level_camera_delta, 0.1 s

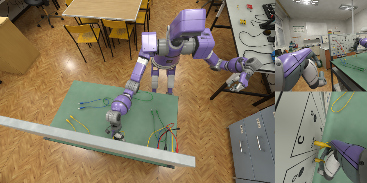R -131 895 120, 56 55 -62, -62 77 12, 0, tips 17 35 107, 18 55 109, 6 46 62, -10 43 56. L 585 785 450, -62 75 -22, 19 42 89, 10, tips 18 -29 106, 17 -65 108, 6 -43 74, -10 -40 66. Base. Camera 1018, -4 87 49, 100 4 0

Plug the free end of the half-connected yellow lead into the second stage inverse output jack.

R501500504500500501500t500500500i500499500m500500500r500500500 L500500499500500500499t500500500i500500500m500500500r500500500 B500500500
